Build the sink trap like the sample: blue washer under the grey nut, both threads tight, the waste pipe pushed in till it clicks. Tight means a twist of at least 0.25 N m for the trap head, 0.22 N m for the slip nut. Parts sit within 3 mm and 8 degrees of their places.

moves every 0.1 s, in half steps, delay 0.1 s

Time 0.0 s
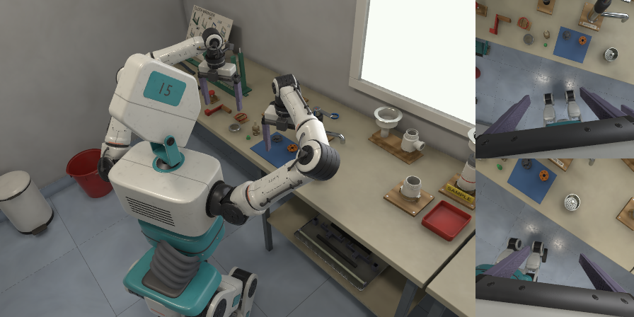C541 R515715493500600500589500455128e528657420 L461699550500600500589500455128e391648528

hold
R500496500 L500496500
R500486500e500486500 L500486500e500486500
R500474500e500472500 L500474500e500472500
R500462500e500462500 L500462500e500462500
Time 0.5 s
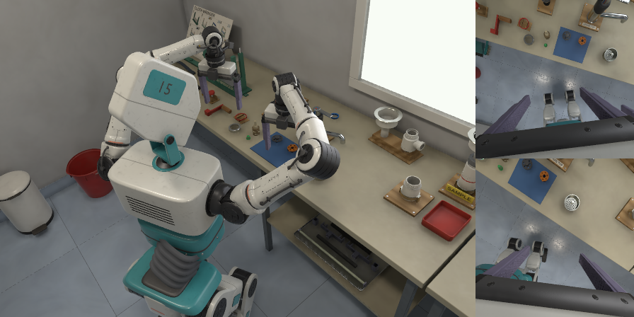C541 R515712493500600500589500455128e528654420 L461696550500600500589500455128e391645528

R500454500e498458501 L500454500e502460499
R500450500e498456501 L500450500e502458499
R500452500e498456501 L500452500e502458499
R500458500e500458500 L500458500e500458500
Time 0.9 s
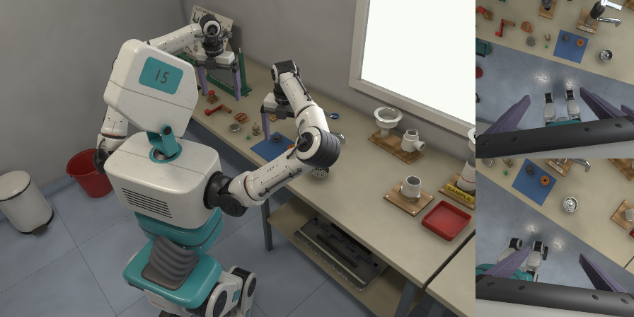C541 R515701493500600500589500455128e528644420 L461685550500600500589500455128e392636528

R500460500e500460500 L500460500e500458500
R500460500e500460500 L500460500e500460500
R500460500e500460500 L500460500e500460500
R500460500e500460500 L500460500e500460500
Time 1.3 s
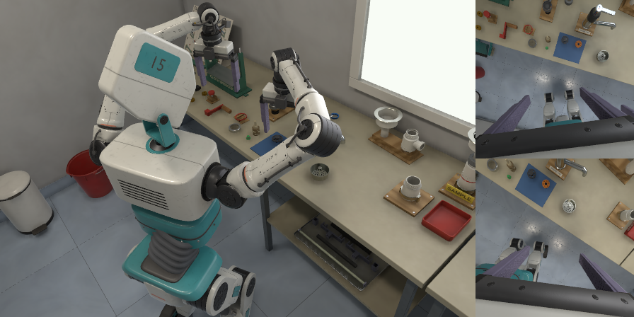C541 R515692493500600500589500455128e528635420 L461676550500600500589500455128e392627528

R500462500e500460500 L500462500e500460500
R500460500e500460500 L500460500e500460500
R500460500e500460500 L500460500e500460500
R500462500e500460500 L500462500e498460501
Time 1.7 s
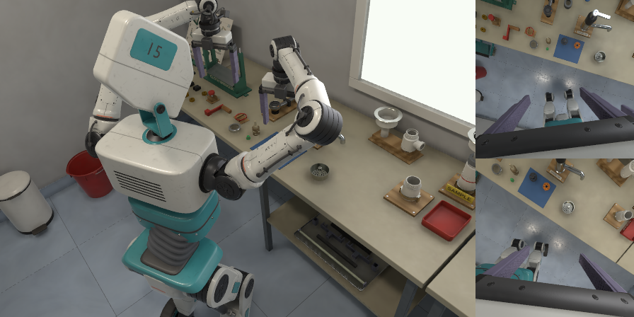C541 R515683493500600500589500455128e527626420 L461667550500600500589500455128e392618528

R500464500e502460499 L500464500e498460501
R500468500e504462499 L500468500e496458501
R500480500e504472499 L500480500e496468501
hold
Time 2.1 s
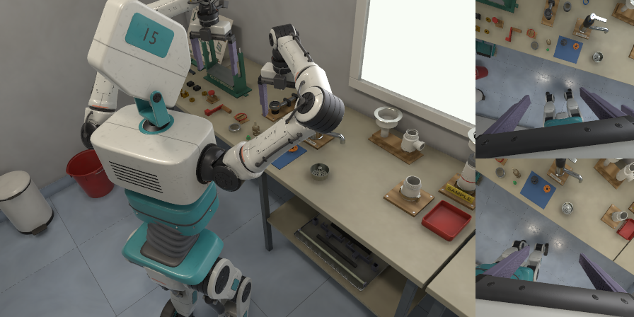C541 R515677493500600500589500455128e528618420 L461660550500600500589500455128e391609528

hold
hold
hold
hold
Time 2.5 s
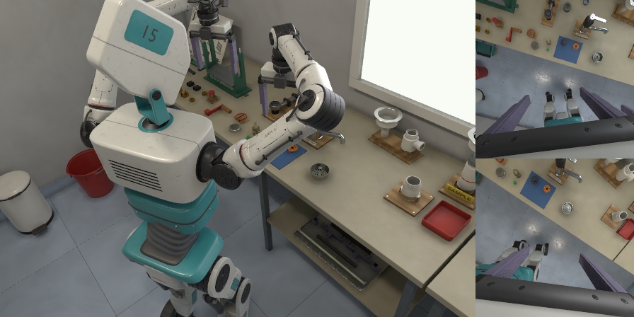C541 R515677493500600500589500455128e528618420 L461661550500600500589500455128e391609528

R500498500 L500498500 B501500499
B510500491
B525499477
B540499462
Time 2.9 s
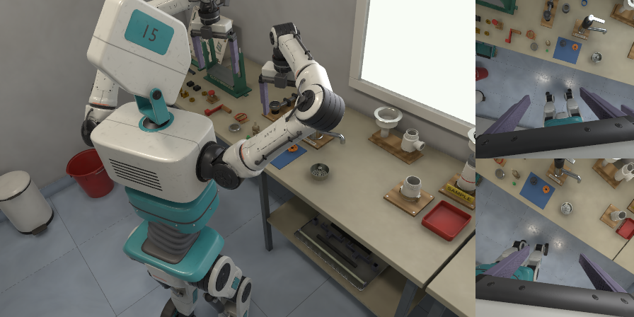C541 R517676493500600500588500453128e528618420 L464660551500600500588500453128e393609530

R506504504 L508504506 B550498453
B554498450
B551498453
B542498461
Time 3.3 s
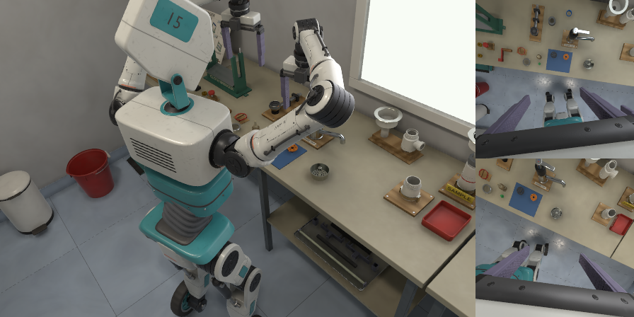C541 R536677498500600500580500440128e535618423 L493660564500600500580500440128e420609554

B528499473
B512500488
R495496497 L492496496
hold
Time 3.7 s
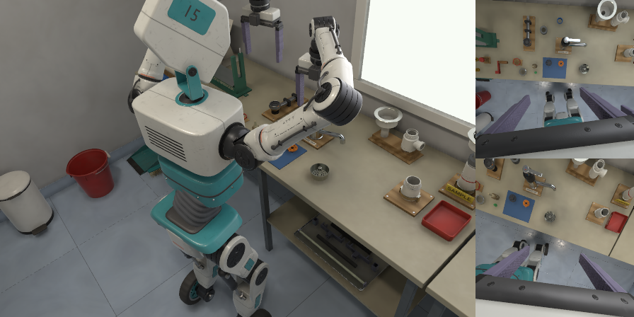C541 R542677498500600500577500436128e537618424 L502660566500600500577500436128e429609560

R500500500
hold
hold
L500500500
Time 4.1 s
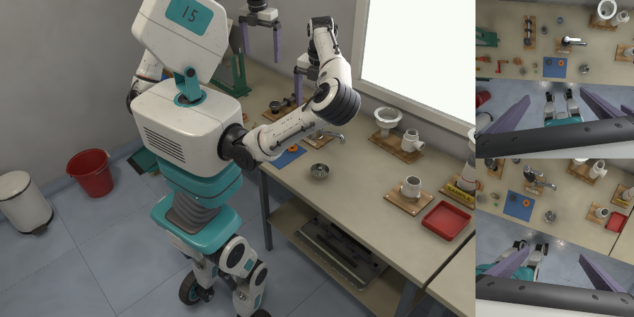C541 R542677498500600500577500436128e537618424 L501660566500600500577500436128e428609560

hold
hold
L497514509
L492530520500498500460
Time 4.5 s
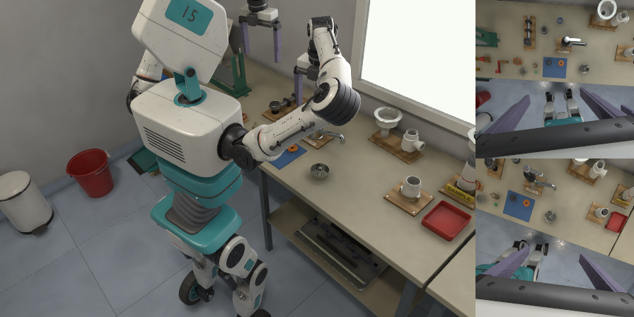C541 R542677498500600500577500436128e537618424 L501661567500600500577500436128e428609561

L486548534500494500460
L482564546500494500460
L477582556500492500500
L474592566500492500467
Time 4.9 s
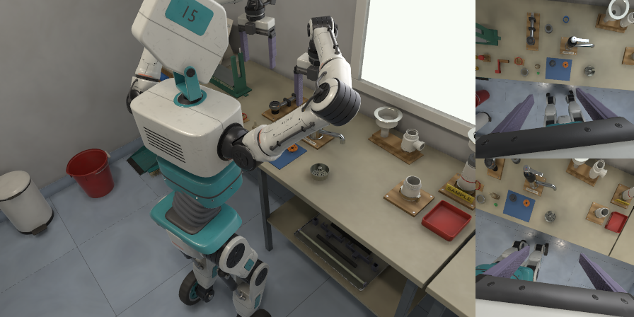C541 R541677498500600500577500436128e537618424 L497675576500600500580500440088e423612569

L472598568500492500500e474540566
L474598568500490500500e475550570
L474598568500490500500e477552563
L473598570500492500500e477556558
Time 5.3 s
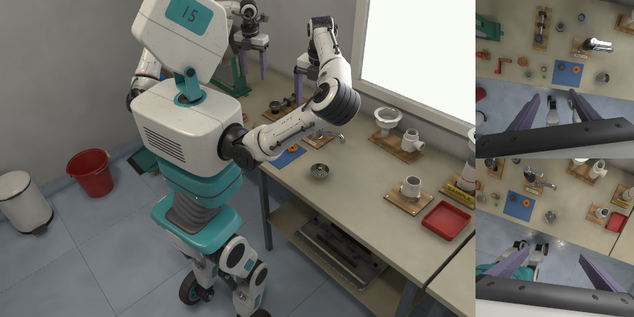C541 R541677498500600500577500436128e537618424 L491697591500600500584500446076e417622583

L472598568500492500500e480560553
L472598568502492499500e481564551
L472600568502492499500
L474598568500490500500e486570541
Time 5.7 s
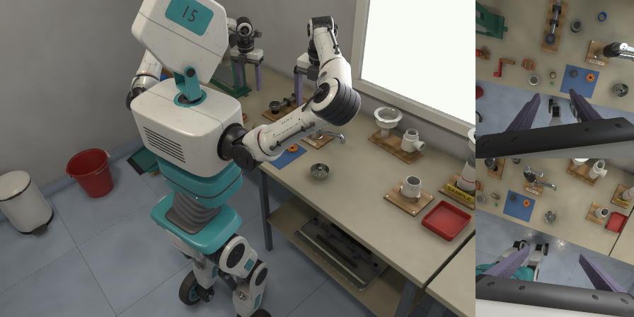C541 R541677498500600500577500436128e537618424 L485719606500600499587500451076e413636595

L475598570500490500500
L473600570502492499500
L473598570502492499500e489570525
L472598568502490499500e497574522
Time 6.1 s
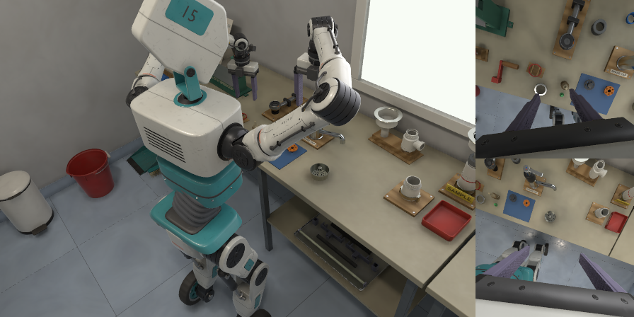C541 R541677498500600500577500436128e537618424 L479741622500600499590500457076e411651601

L474598568502490499500
L474594566502492499500
L477582558502494499500
L482568548502494499500
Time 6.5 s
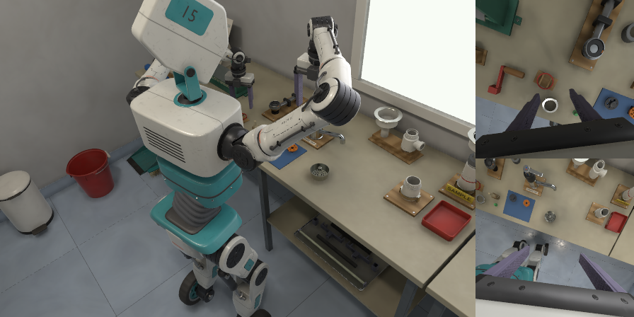C541 R541677498500600500577500436128e537618424 L474762636500600499593500463076e412666603

L488548534502494499500
L492532522
L497514511
hold
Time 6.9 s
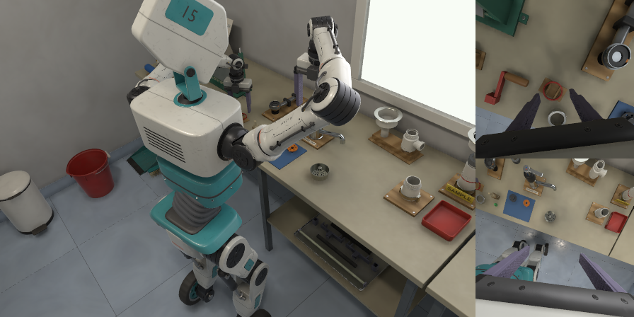C541 R541677498500600500577500436128e537618424 L472770641500600500594500465076e414672603

hold
hold
L496512501
L492524503
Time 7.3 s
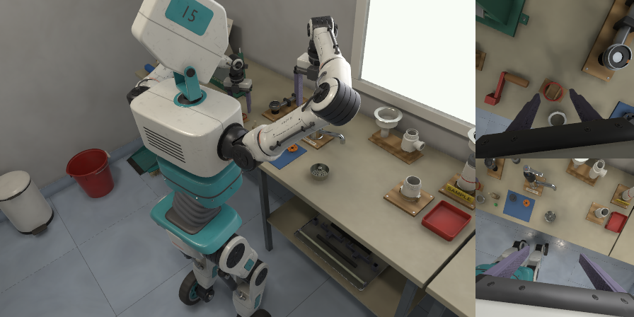C541 R541677498500600500577500436128e537618424 L471770641500600500594500465076e414672603

L494532500
L496532501
L498528501
L500520500
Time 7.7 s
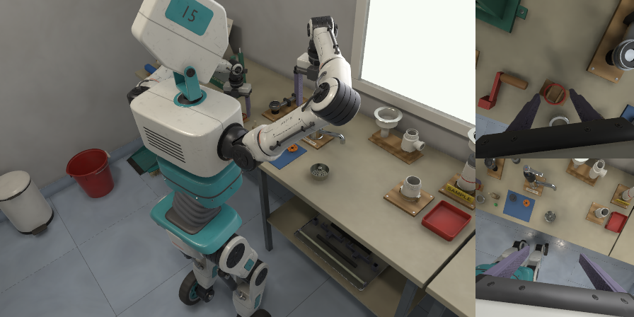C541 R541677498500600500577500436128e537618424 L470777642500600500594500465076e415677603

L500510500
hold
L500500500500500500470
hold
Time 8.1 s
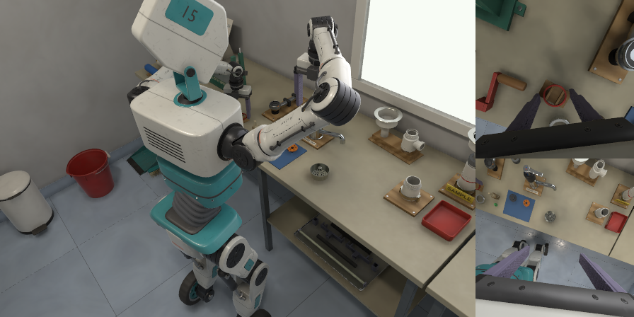C541 R541677498500600500577500436128e537618424 L470778642500600500594500465076e415677603

hold
hold
hold
hold
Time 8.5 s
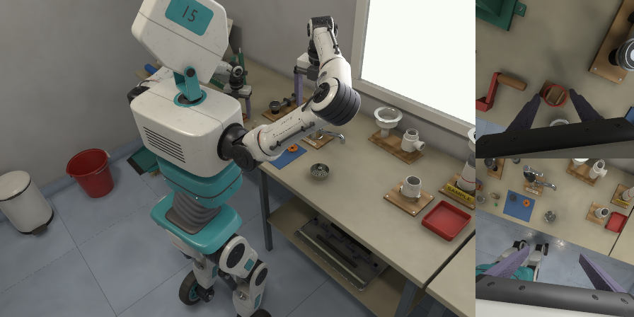C541 R541677498500600500577500436128e537618424 L470778642500600500594500465059e415677603

hold
hold
hold
hold
